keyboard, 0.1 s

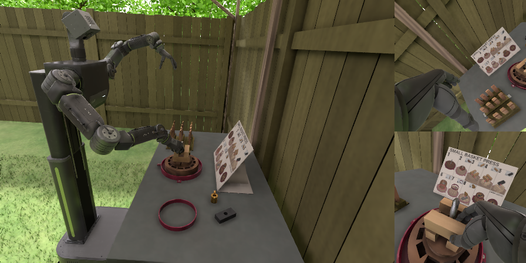R -88 581 1059, 2 90 43, 100 0 -3, 24, tips 13 19 105, 20 56 106, 5 56 106, -9 36 47, -18 35 43. L -192 155 1428, 0 100 0, -100 0 3, 81, tips 13 10 103, 18 -89 104, 3 -90 105, -11 -90 102, -24 -88 86. Base. Camera 715, 2 39 92, 100 -5 0

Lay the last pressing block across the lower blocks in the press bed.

R> r1 thumb 0 -3 1 index 0 2 1 middle 0 1 1
